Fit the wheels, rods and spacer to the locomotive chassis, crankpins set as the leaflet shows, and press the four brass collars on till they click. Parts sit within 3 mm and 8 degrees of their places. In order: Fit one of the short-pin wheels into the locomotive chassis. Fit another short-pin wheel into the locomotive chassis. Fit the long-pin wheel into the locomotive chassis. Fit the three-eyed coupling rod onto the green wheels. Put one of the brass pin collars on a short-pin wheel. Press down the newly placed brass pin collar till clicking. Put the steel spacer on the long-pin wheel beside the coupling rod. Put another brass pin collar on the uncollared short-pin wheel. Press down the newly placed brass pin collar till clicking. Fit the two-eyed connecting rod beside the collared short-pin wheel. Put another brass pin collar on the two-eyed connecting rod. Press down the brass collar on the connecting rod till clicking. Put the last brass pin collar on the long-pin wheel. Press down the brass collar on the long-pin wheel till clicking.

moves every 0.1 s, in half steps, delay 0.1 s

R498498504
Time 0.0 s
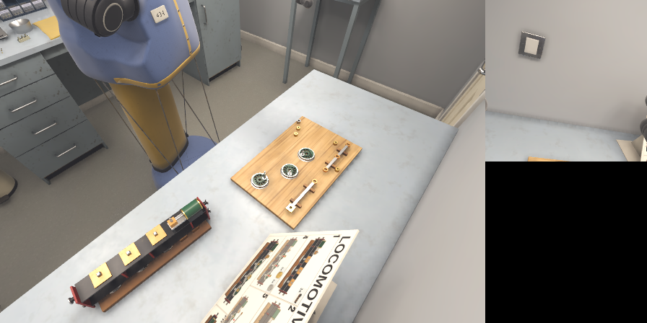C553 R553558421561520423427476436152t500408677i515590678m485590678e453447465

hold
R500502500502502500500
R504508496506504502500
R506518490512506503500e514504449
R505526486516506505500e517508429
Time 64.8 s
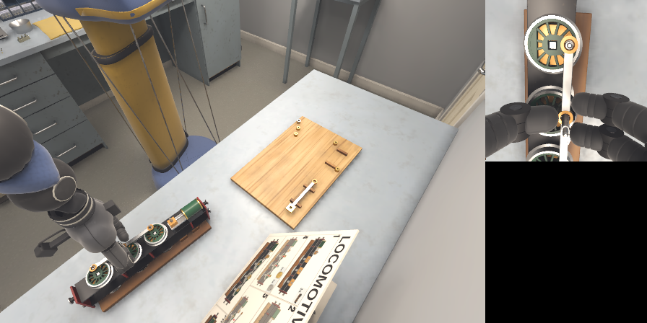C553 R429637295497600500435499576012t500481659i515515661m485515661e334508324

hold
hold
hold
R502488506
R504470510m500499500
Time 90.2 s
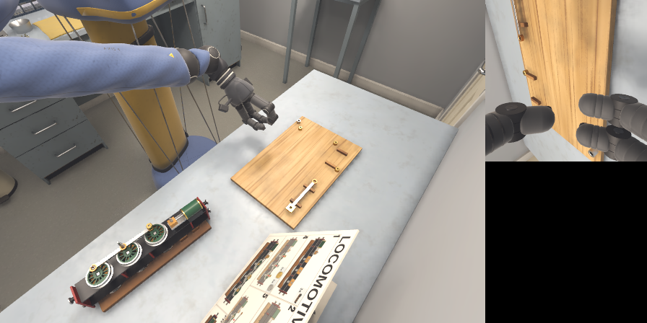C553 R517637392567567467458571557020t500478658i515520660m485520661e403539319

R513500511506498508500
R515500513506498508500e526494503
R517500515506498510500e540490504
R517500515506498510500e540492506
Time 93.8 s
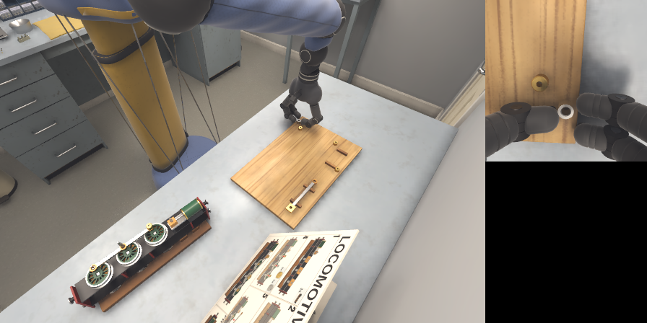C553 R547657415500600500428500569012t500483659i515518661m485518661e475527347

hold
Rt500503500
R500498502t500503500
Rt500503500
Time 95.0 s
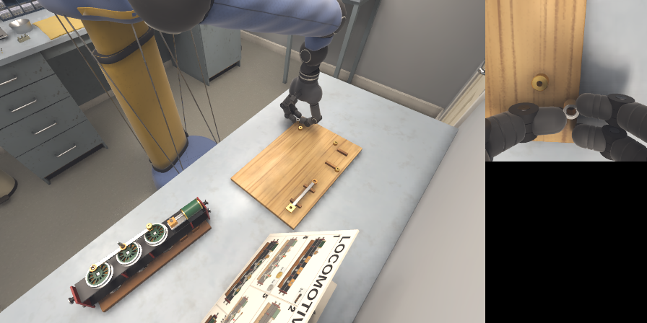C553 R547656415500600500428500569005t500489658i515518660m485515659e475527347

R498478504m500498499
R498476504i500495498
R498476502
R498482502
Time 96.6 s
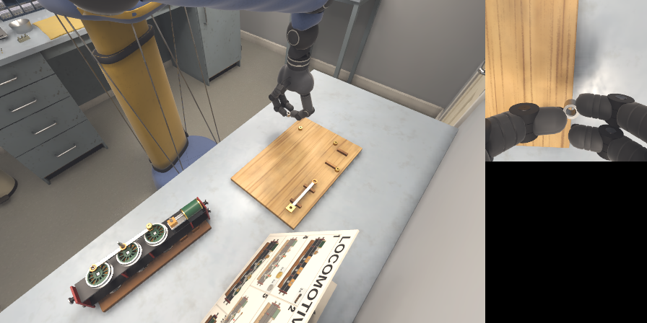C553 R534637401501600500428501570004t500489658i515517660m485513658e460515335

R424482425500502500500e404486450
R422484426e398484453
R422484426e396484457
R422484426498502500500e396488463
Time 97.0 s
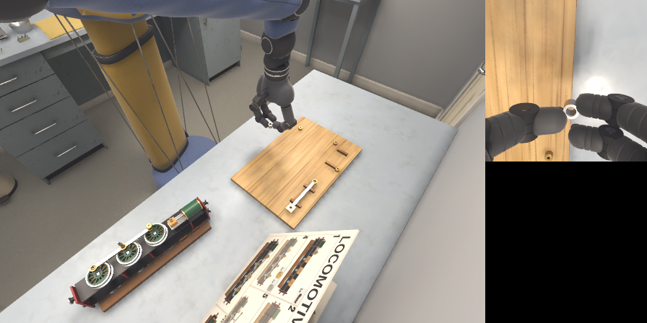C553 R517634385502600500429501571004t500489658i515517660m485513658e438512324

R424484425e390488465
R424484425500502500500
R422486424500502500500
R422484426498502498500
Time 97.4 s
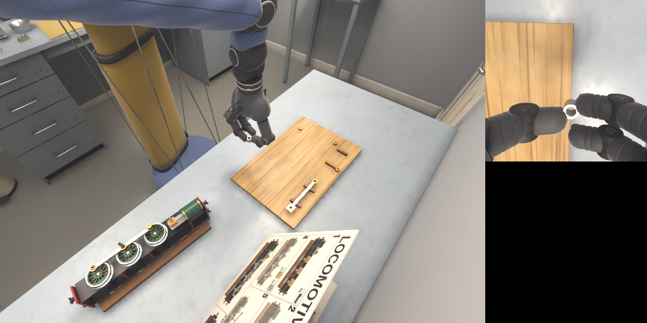C553 R501631368502600500430502571004t500489658i515517660m485513658e415509317

R424482425498504498500
R424482425e389488491
R422484426500502500500
R424484425
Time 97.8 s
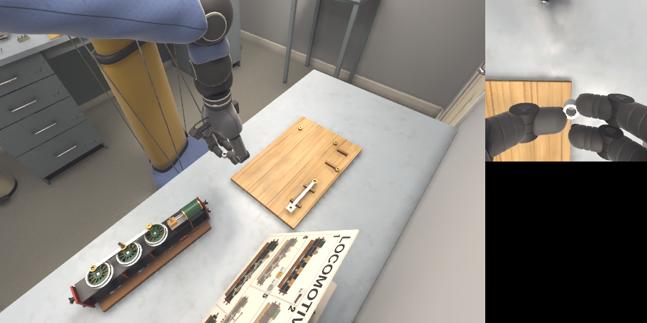C553 R485628351504600499431503573004t500489658i515517660m485513658e390507314

R422484424498502498500
R422484424
R422482426498502500500
R424482425498502500500
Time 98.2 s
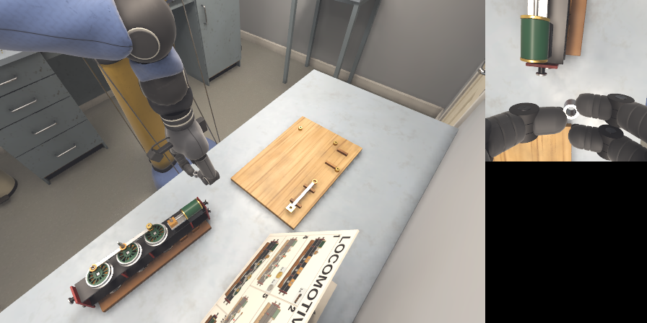C553 R468625334505600499432504573004t500489658i515517660m485513658e366507315

R424484425498502500500
R422484426498504498500
R422484426
R422486426
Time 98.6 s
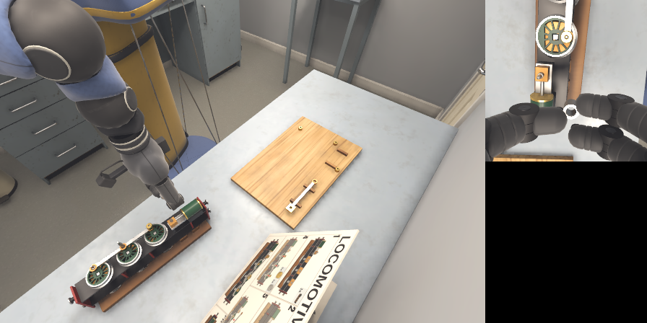C553 R452622318506600498434505575004t500489658i515517660m485513658e345507320

R427490429
R433496433
R445506447
R456514458
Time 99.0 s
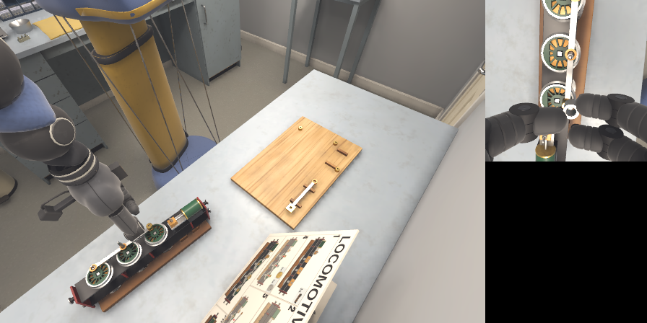C553 R437621302506600498434505575004t500489658i515517660m485513658e331506325

R469520471
R481520485
R494510494
Re498508502
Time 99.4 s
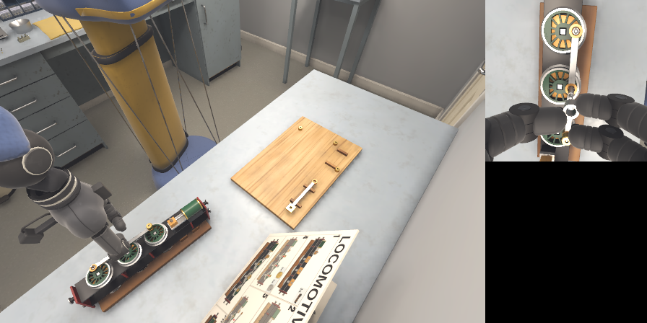C553 R431626297505600498434505575004t500489658i515517660m485513658e327506327

R498498504
hold
R498498504
R500502504500502498500
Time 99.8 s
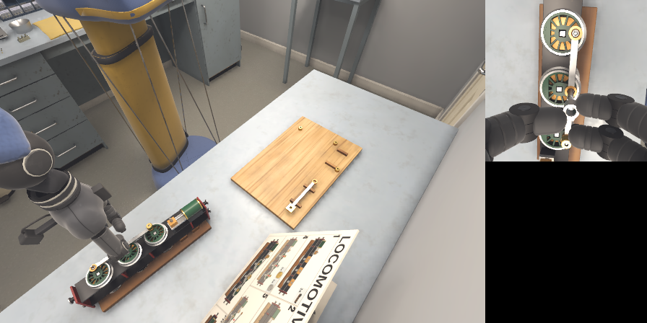C553 R431626296505600498434505575004t500489658i515517660m485513658e327507327

R502510502
R502512502
R500508504
R498506504
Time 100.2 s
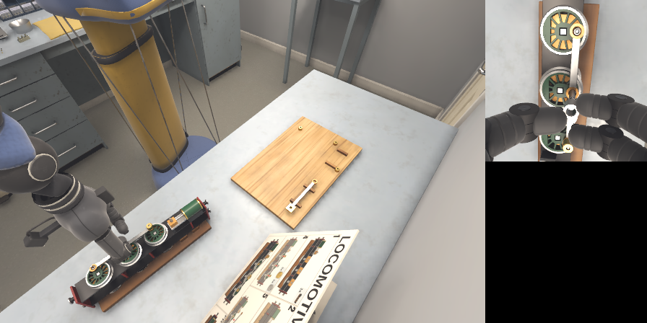C553 R432629296506600498435506575004t500489658i515517660m485513658e328507326

R498506502
R500506502
R500504504
R498504504
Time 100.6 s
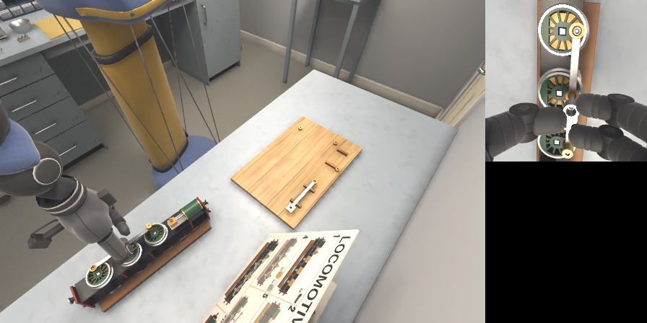C553 R432631296506600498435506575004t500489658i515517660m485513658e328507326

R498506502
R498508502
R498510502
R498510502
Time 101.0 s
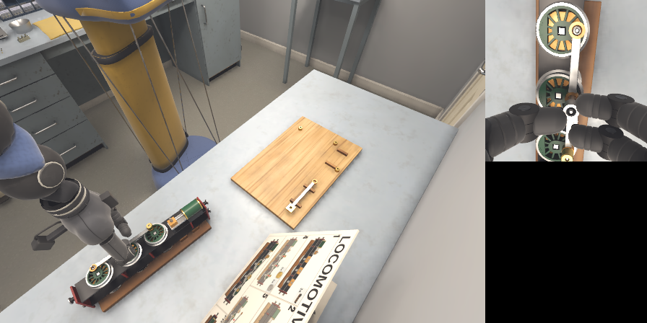C553 R432633296506600498435506575004t500489658i515517660m485513658e329507326

R500510504
R498510504
R498510504
R500504502
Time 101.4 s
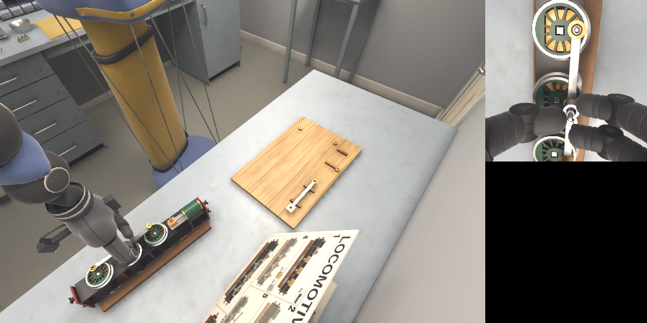C553 R432636296506600498435506575004t500489658i515517660m485513658e330507325

R500500502
hold
hold
Rt500502499i500498500
Rt500500501i500499500
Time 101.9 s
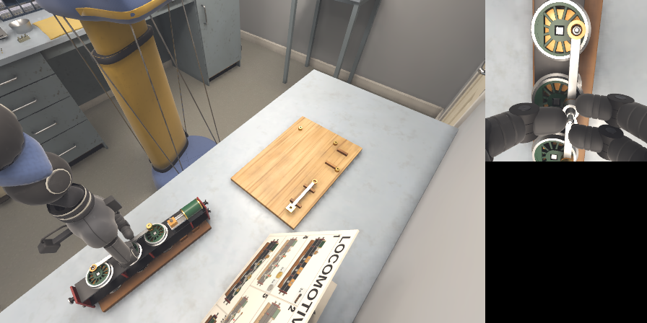C553 R432637296506600498435506575003t500489658i515517659m485513658e330507325

Rt500498500i500501500m500502500
Rt500497500i500503500m500503500
Rt500497499m500502500
Ri500503501
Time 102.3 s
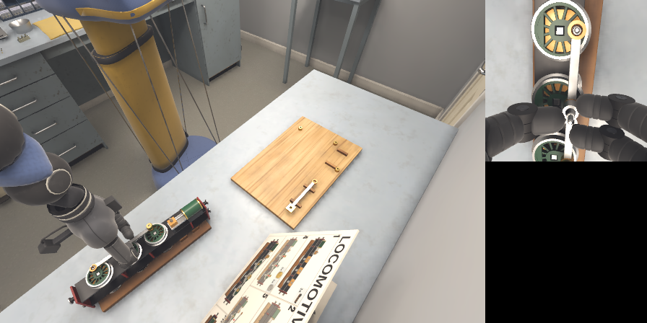C553 R432637296506600498435505575007t500487658i515518658m485515658e330507325

Rt500499500i500503501
Ri500503502
R502488508498500500500i500503502
R507472514496500498500i500503502
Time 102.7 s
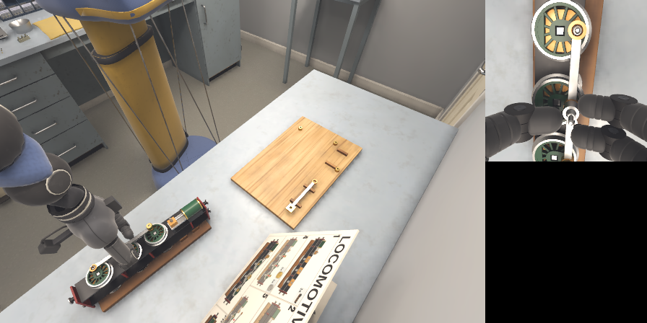C553 R432637296506600498435506575010t500485658i515519658m485515658e330507325

R513460529490500496500t500496500i500499501m500501501
R518458549480500493500i500497500m500502501
R516466547478500493500i500496500m500502502
R507482526488500497500
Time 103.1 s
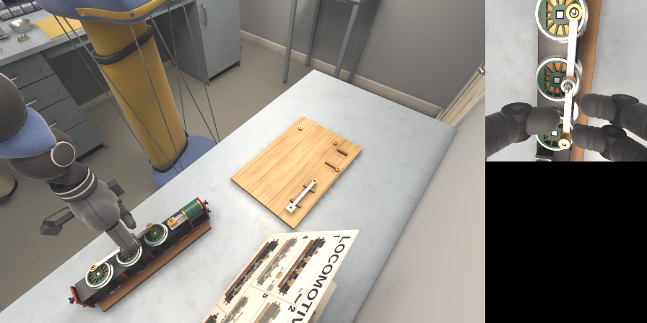C553 R435630302509599490435514575013t500482658i515520660m485516659e326506327

Rt500499501i500499500m500501501
R500500500500500500500
hold
Re502494498
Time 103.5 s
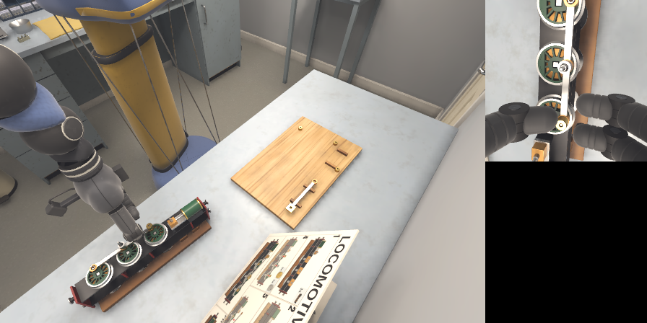C553 R436629304510598484435519574015t500481659i515518660m485517660e325506327

hold
Re504490498
hold
R500496502
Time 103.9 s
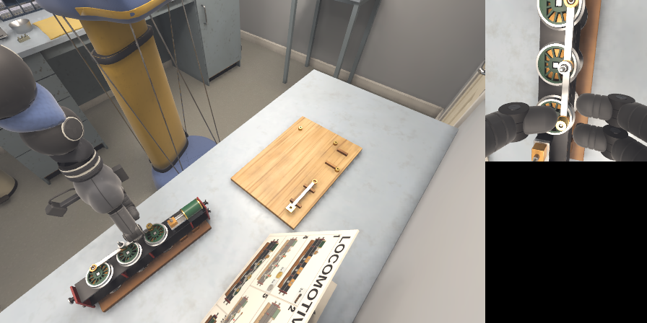C553 R436629304511598484435519574015t500480659i515518660m485517660e326505327

hold
hold
hold
hold
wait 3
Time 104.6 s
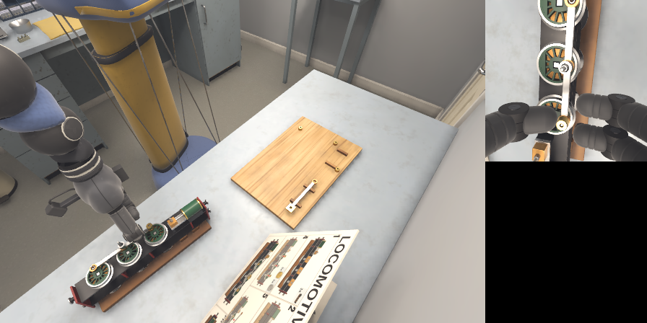C553 R436629304511598484435519574015t500480659i515518660m485517660e326504327

hold
hold
hold
hold
hold
R500494502
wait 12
R500496502
R500496502498498500500
hold
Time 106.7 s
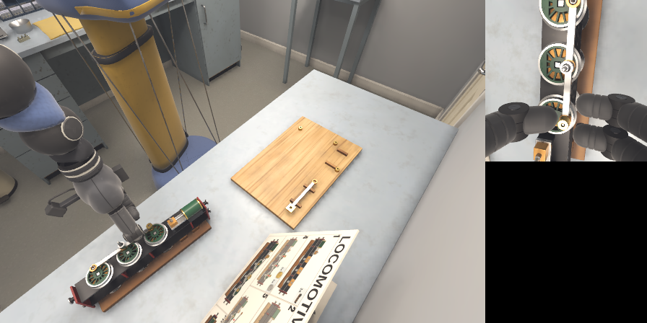C553 R436628304511598484435519574015t500480659i515518660m485517660e326504327

R498496504500500500500
hold
Re547392486
R500496502e551386484
hold
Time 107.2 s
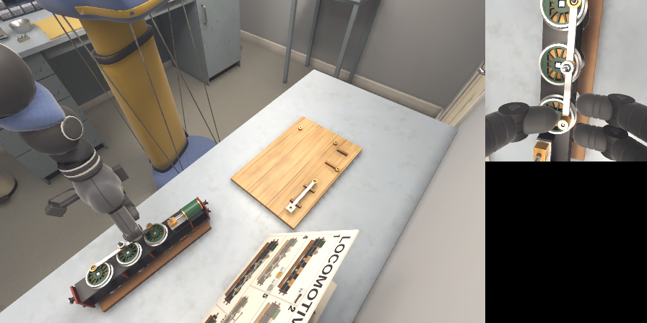C553 R436628304511598484435519573015t500480659i515518660m485517660e326504327

Re555384483
hold
R516490509e563388481
Re565390481
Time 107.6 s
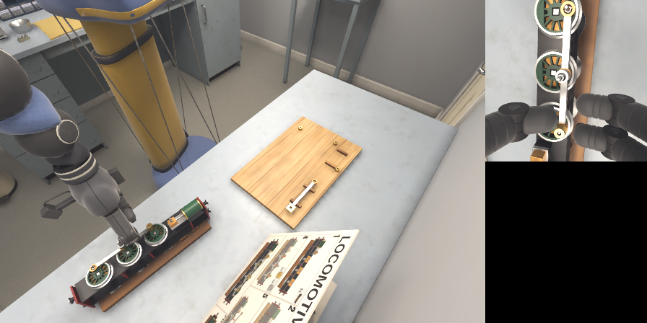C553 R434629303510598484436519574015t500480659i515518660m485518660e326500327

Re573396479
hold
Re577404478
R536498532490494496500t500498500i500503500m500503500
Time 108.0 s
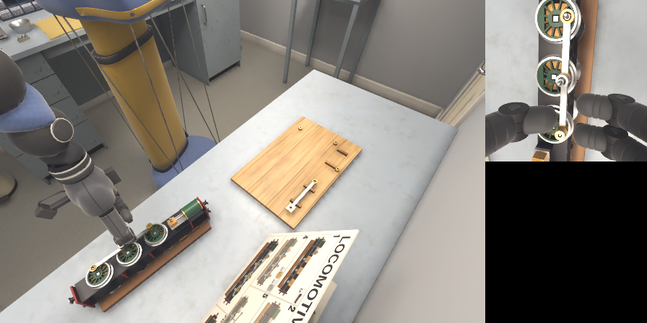C553 R433628303510598483437519575015t500480659i515518660m485518660e327494327

R545496558469494487500
R556496587451492480500
R563500613435492473500
R566502633424492464500
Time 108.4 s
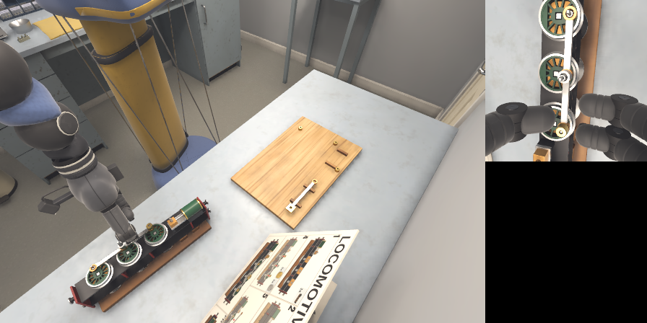C553 R434628304512597478436525573019t500479659i515520660m485520660e330488326

R558500635424496462500
R542494618438498467500
R520490589457502474500
R504490550477504485500
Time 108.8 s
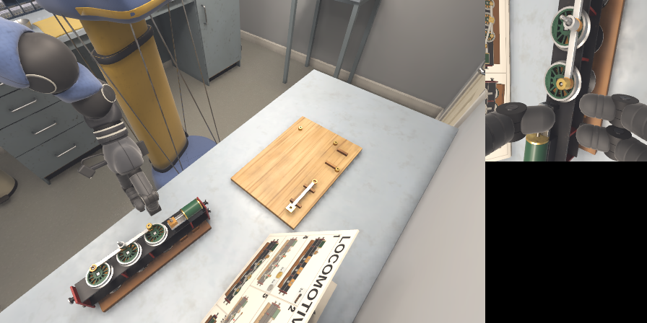C553 R444629318527582449439555557020t500478659i515521660m485521660e336491324

R505496522490500492500
R509500518494498494500
R509500518494498494500
R505498516494498494500
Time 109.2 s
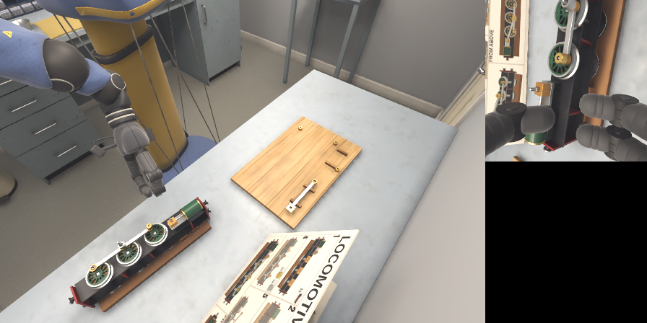C553 R445629325532573440445566551020t500478659i515521660m485521660e336495323

R507498518494498494500
R511498522494498494500
R511498520494498494500
R505498516494500494500
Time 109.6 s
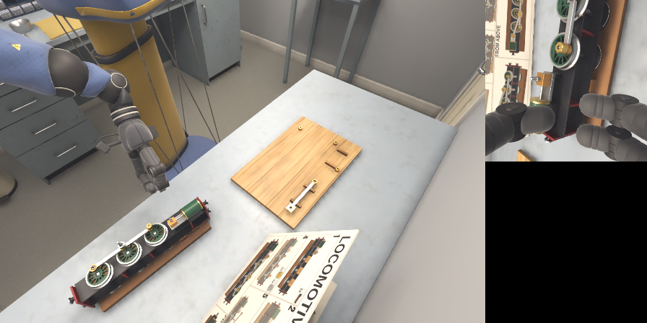C553 R447629329535570437446570547020t500478659i515521660m485521660e336499323

R511498518494498494500
R517498521494496492500
R509498518492498494500
R501496514492502494500
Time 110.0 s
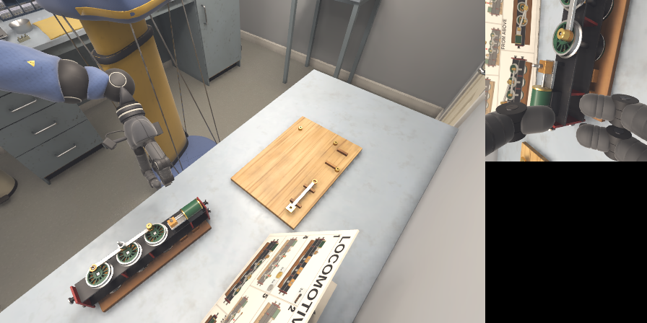C553 R449629332538566436448573545020t500478659i515521660m485521660e336508323

R514500535496500492500
R535504558498496490500
R552508574501494488500e511660531
R572510583505492486500e524642533
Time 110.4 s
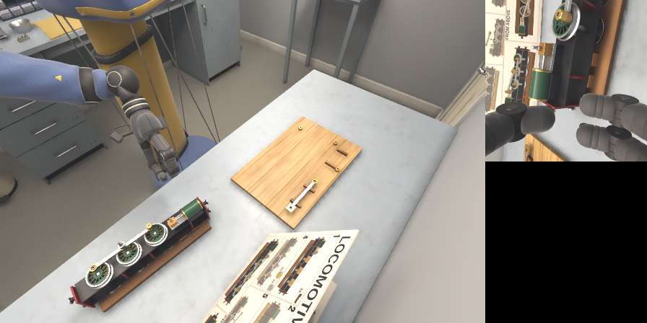C553 R452630340542564436451576543020t500478659i515521660m485521660e334531326

R592510588507490486500e530626533
R600510585509490486500e533596524
R604508581511490485500
R606508579513490485500
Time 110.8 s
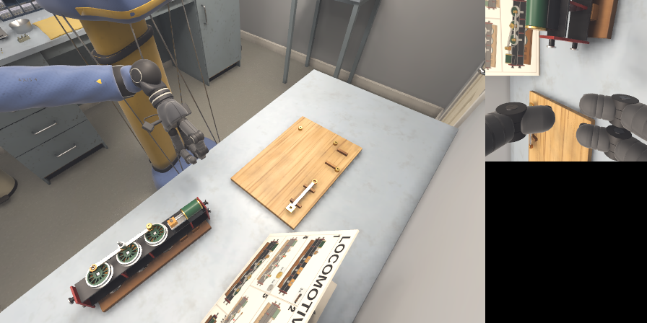C553 R471633357552564443455577545020t500478659i515521660m485521660e341560333

R606510579515488487500
R606510581516486489500
R604510581516486489500
R602508581518488491500
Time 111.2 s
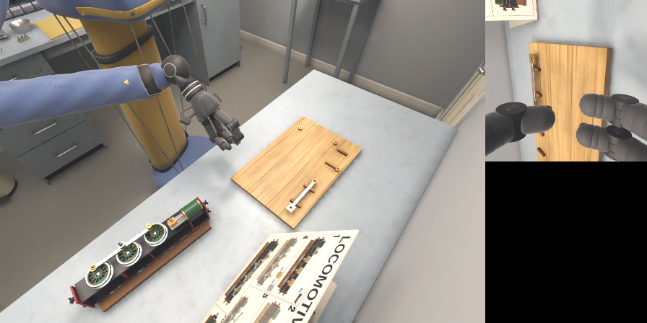C553 R494635372561564453459576550020t500478659i515521660m485521660e352574337

R592508574516488493500
R560504551512492499500e530508499
R529502529510494504500e516488489
R515500519508496506500e506496496
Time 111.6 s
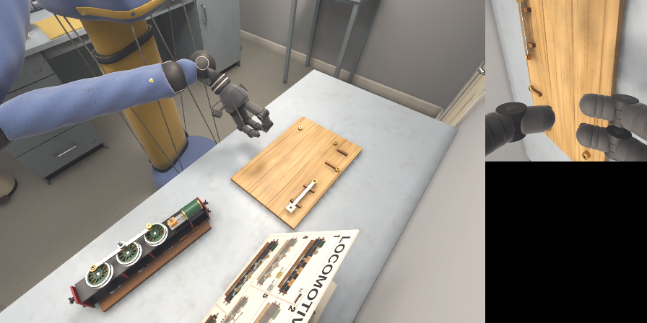C553 R514637385566565463459573554020t500478659i515521660m485521660e363583340

R511504518508496508500e505520514
R513504517508496510500e511540527
R513502513508498510500e522552535
R515504513508498510500e532556539
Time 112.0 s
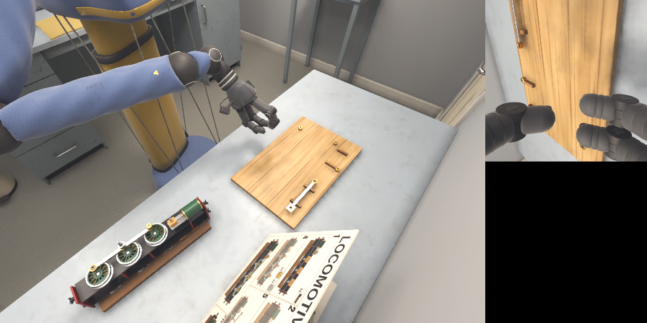C553 R518637389564570468454568557020t500478659i515521660m485521660e367586342

R515504511506498510500e544552536
R515502511506500510500e555540527
R515502511506500510500e563532521
R514502509506500510500e567520517
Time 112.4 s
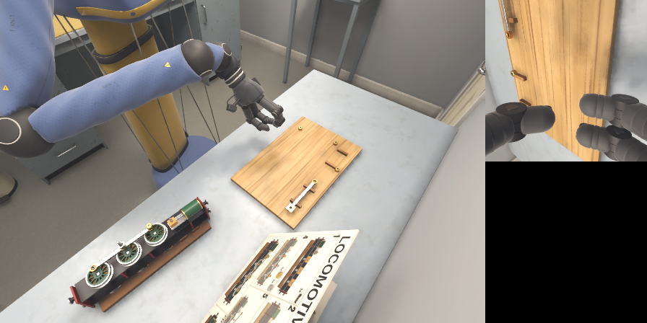C553 R522638391561574472450563560020t500478659i515521660m485521660e376596349

R510502510505500512500e568514509
R508500508505500512500e566502503
R508498506505502512500e566492495
R512496509504500510500e571458471
